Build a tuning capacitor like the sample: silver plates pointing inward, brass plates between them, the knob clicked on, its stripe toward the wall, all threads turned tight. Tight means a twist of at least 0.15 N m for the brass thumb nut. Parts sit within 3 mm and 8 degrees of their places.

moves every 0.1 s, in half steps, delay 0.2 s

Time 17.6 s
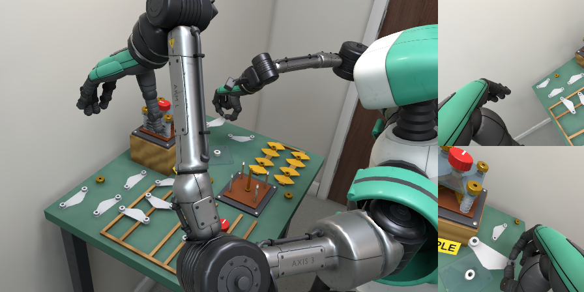C535 R518650499499600502426498567003t518533607i518558608m506544567r490541560l479541554e610609526 L470585389500600501588501452096t515512623i521394624m504394625r487393622l472396602e510604329

R508488441501436502500e524498506
R506490442499436503500m500501498
R506492442499434503500
R506494442498434501500
R507500440500436500500
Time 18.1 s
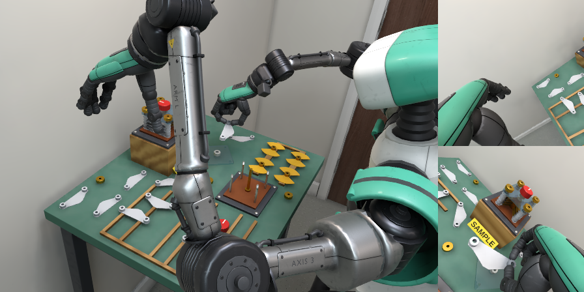C535 R519647483497600501401497513004t518533607i518558608m506545563r490542557l478542552e615610528 L470585389500600501588501452096t515512623i521394624m504394625r487393622l472396602e510604329

R505502438501436502500
R507508438499436503500e482508496
R507512438498434501500e474508495
R506520436500436500500
R505526434501438502500
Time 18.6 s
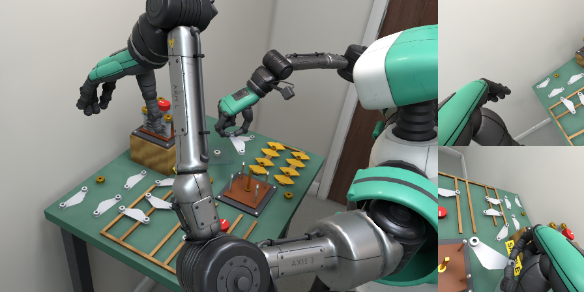C535 R521648467497600499411497455004t518533607i518558608m506545563r490542557l478542552e610612527 L470585389500600501588501452096t515512623i521394624m504394625r487393622l472396602e510605330

R507534440499444503500
R506534448498452501500
R503528463500466500500r500501499l500500499
R502520476500478500500t499502499i501496498m500500501r500500501l501500500
R502510489m500499503r500499502l501499502
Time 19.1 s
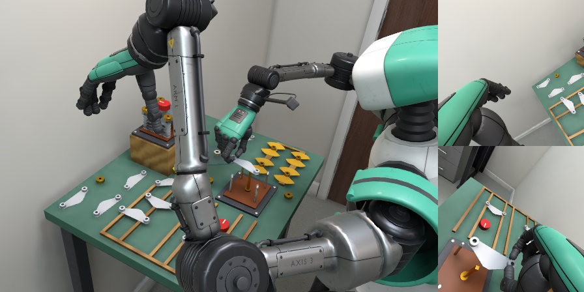C535 R522655451498600497444496417004t518533607i518558608m506545563r490542557l478542552e600618523 L470585389500600501588501452096t515512623i521394624m504394625r487393622l472396602e510605330

Rm500499504r500499503
Rl500499502
hold
R500502500
R500504500499504496500
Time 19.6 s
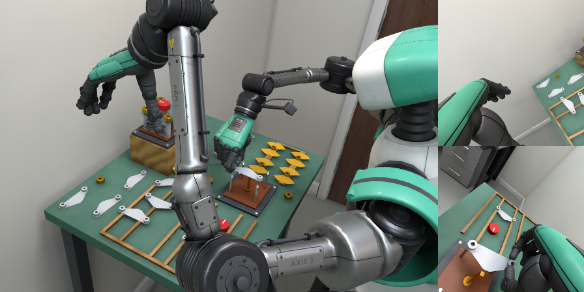C535 R523657449498600497449496414003t517533607i519558609m506544567r490542559l478541554e599619523 L470585389500600501588501452096t515512623i521394624m504394625r487393622l472396602e510605330

R499508498499506492500
R499510496498508490500
R499510496498508490500
R499506498
R500502500501502497500
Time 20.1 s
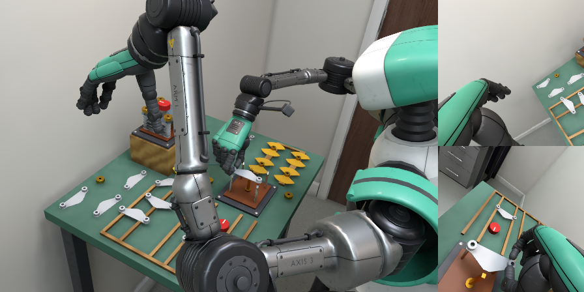C535 R522659449504600496445499417003t517533607i519558609m506544567r490542559l478540554e598620522 L470585389500600501588501452096t515512623i521394624m504394625r487393622l472396602e510605329

hold
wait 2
R500500500
R500502500
R502506499
R502508499e500494500
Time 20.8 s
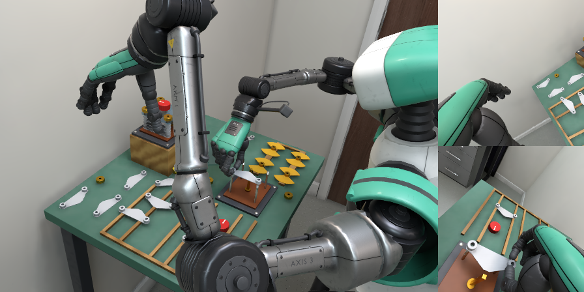C535 R522660449505600496444500417003t517533607i519558609m506544567r490542559l478540554e597620522 L470585389500600501588501452096t515512623i521394624m504394625r487393622l472396602e510605329

R500508500e500494500
R500508500500502500500e499500498
R500510500
R500508500
hold
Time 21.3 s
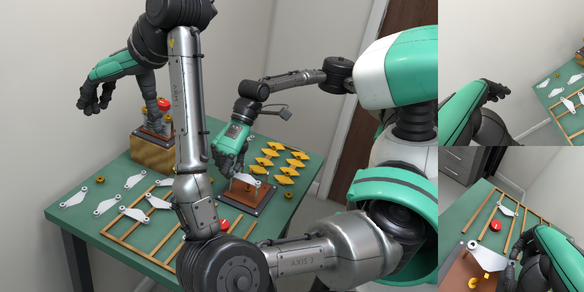C535 R522662449505600496443500418003t517533607i519558609m506544567r490542559l478540554e598620522 L470585389500600501588501452096t515512623i521394624m504394625r487393622l472396602e510604329

hold
R502500499
Rt501501499m500500501r500499501l501500501
hold
R500506500
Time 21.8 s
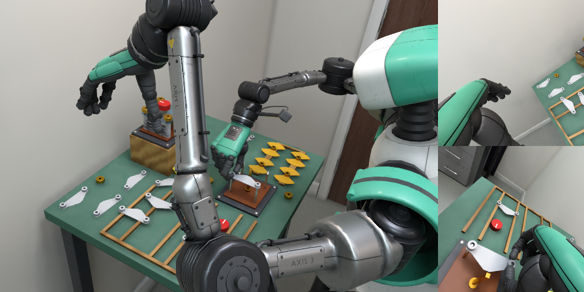C535 R523663449505600496443500418003t517533607i519558609m506544567r490542560l478540554e598620522 L470585389500600501588501452096t515512623i521394624m504394625r487393622l472396602e510604329

R500516500
R500526500
R500530500
R501532502
R501532502
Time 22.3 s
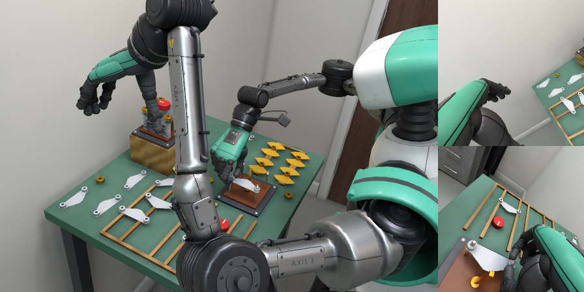C535 R522668449505600496443500418003t518533607i519558608m506544568r490541560l479540555e598622522 L470585389500600501588501452096t515512623i521394624m504394625r487393622l472396602e510604329

R501532502
R501528502t500502499i501496497r500501500
R501520502i501495497m500500499r500501499l500500499
R501514502i501496498
Rt500501500i500499500r500499500l500500499
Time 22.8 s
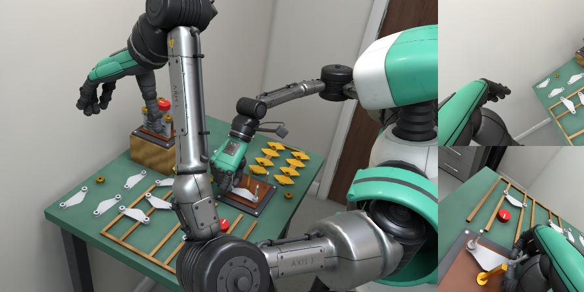C535 R523675449505600496443500418003t519533607i519558608m506544568r490542560l479540554e598626521 L470585389500600501588501452096t515512623i521394624m504394625r487393622l472396602e510604329

Rt500499500i499500500m500500501l500500501
Rt500498500i499501500m500500501
Rt500497500i500502500
Rt500497500i500503500
Rt500494500i500507499m500500501r500500501
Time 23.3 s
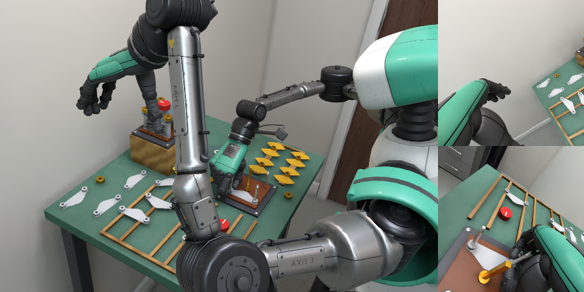C535 R523676449505600496443500418006t519531607i518559609m506544568r490541560l478540555e598626521 L470585389500600501588501452096t515512623i521394624m504394625r487393622l472396602e510604329

Rt499496500i499507499m500500504r500500502l500500502
R499500498t499498500m500500505
Ri499502500r500500502
Rm500500503r500500502l500500502
Rr500500502
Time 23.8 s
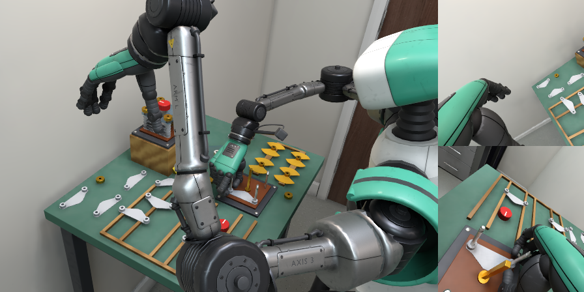C535 R523676449505600496443500418014t518527607i517567608m506544572r490541562l478540557e598626521 L470585389500600501588501452096t515512623i521394624m504394625r487393622l472396602e510604329

Rr500500502
Rr500500502
Rl501499501
R500496500t500499500i500501500
R500486500
R500472500500506500500
R501456502499524498500e507468508
R497446503501544497500
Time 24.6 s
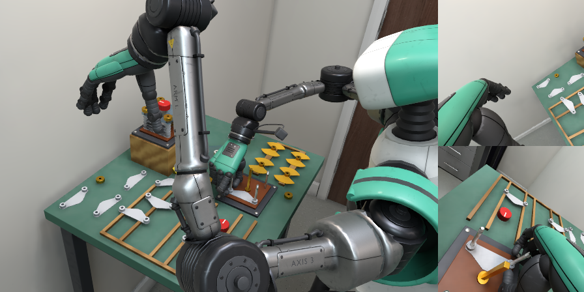C535 R522675449505600496443500418015t518526607i517568608m506544574r490540566l479539559e598625522 L470585389500600501588501452096t515512623i521394624m504394625r487393622l472396602e510604329

R491442504501556497500
R486446503499560498500
R481456505499562498500
R475466507499562498500
R471476509499562498500
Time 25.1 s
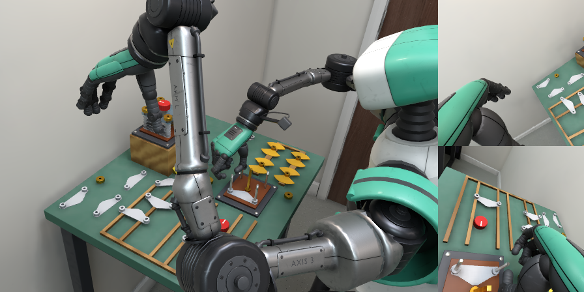C535 R520661450504600494413501450015t518526607i517568608m506544574r490540566l479539559e599615523 L470585389500600501588501452096t515512623i521394624m504394625r487393622l472396602e510604329

R469484509499562498500
R469490509497564499500e464480479
R467496508497564499500
R467500508499562498500
R467506510499562498500
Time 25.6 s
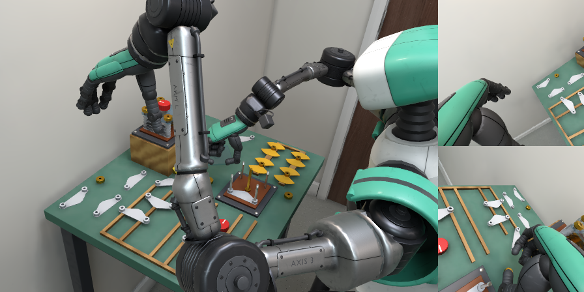C535 R512656452501600492400502506015t518526607i517568608m506544574r490540566l479539559e591611518 L470585389500600501588501452096t515512623i521394624m504394625r487393622l472396602e510604329

R466512511499564498500
R466516511497564499500e450496459
R465518509497562499500
R465520509500562500500
R467528508499562498500
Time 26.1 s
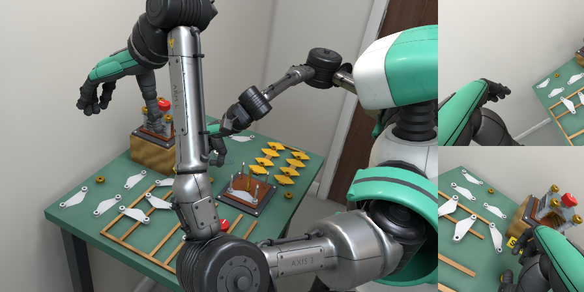C535 R502659455497600491419503559015t518526607i517568608m506544574r490540566l479539559e578610508 L470585389500600501588501452096t515512623i521394624m504394625r487393622l472396602e510604329

R467530510497560499500
R469530509498554501500e459514449
R475530507500546500500e468512454
R482524504500532500500
R489516504500520500500
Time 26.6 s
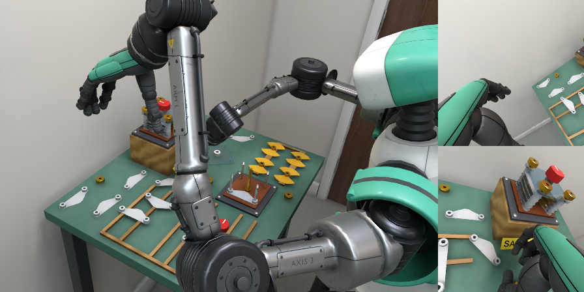C535 R494666458493599493461504592015t518526607i517568608m506544574r490540566l479539559e568614496 L470585389500600501588501452096t515512623i521394624m504394625r487393622l472396602e510604329

R496508501500510500500
hold
R500500500
hold
hold
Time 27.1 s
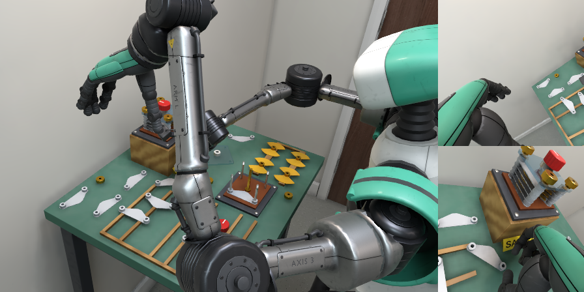C535 R491669459492599494473504596015t518526607i517568608m506544574r490540566l479539559e566616493 L470585389500600501588501452096t515512623i521394624m504394625r487393622l472396602e510604329

Li499500500m500507500r500502500
Li497500500m500533494r500520501l501508504
Li495500500m501555473r501552487l503537506
Li495500500m502551457r502562458l507561486
Lm502528460r502542447l506554460
Lr502515460l505527455
Lm501503492r501502486l501504473
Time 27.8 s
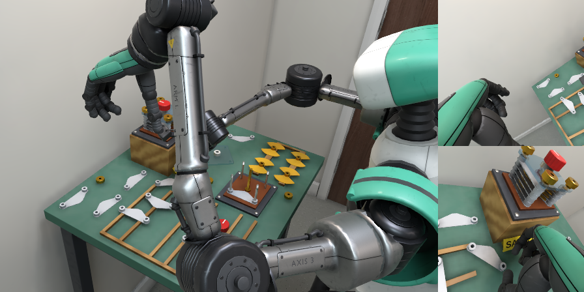C535 R491669459492599494473504596015t518526607i517568608m506544574r490540566l479539559e566616493 L470585389500600501588501452073t515512623i516395624m505453592r489455595l476448600e510604329

Lm500501495r500500498l500500491
Lr500500498
Lr500500498l500500498
Lr500500498
R500496500 L501500502t500497501i500508502r500500498l500499497
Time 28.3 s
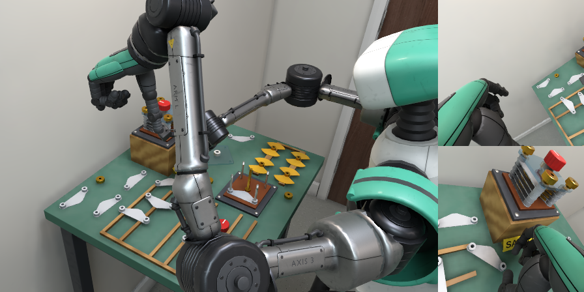C535 R491669459492599494473504596015t518526607i517568608m506544574r490540566l479539559e566616493 L470585389500600501588501452072t515512623i515395624m506457575r490460568l479462562e510604329

R500484500 L501498515t500492502i500514502e500490504
R503470503500496500500 L503500531500498500500t500489501i500516497e500482506
R519454516502482499500 L505512558501496502500t500489501i500512494e499480509
R535446532502466499500 L506532579499492503500t500491498i500510486e498482511
R551450549502454499500 L506550590499490503500t500491493i501511485e492492524
R561458560504448499500 L508560589500490504500t500489486i501510489e488504530
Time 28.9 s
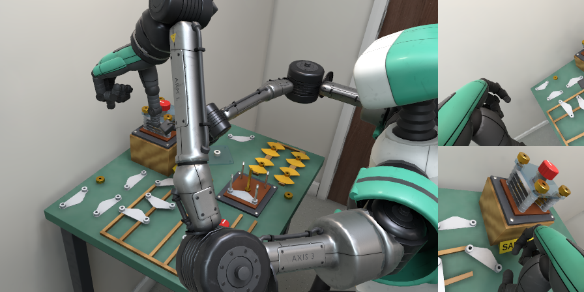C535 R494662461493600494465503594015t518526607i517568608m506544574r490540566l479539559e570612499 L471587397499600501589501454049t515500625i515414621m506457575r490460566l479461560e510601332

R570470566504444499500 L508572583500492504500t500489484i501510495
R570478566504444499500 L505578575501492502500t501490488i501506499
R568482568504446499500e620496570 L503580571501490502500t501488494i500505500
R570488568506446498500e629498560 L505584571500490504500t501492499i500501500
R573490569506446500500 L506586566500490504500t500494499i501508498m500500498r500499499l500500499
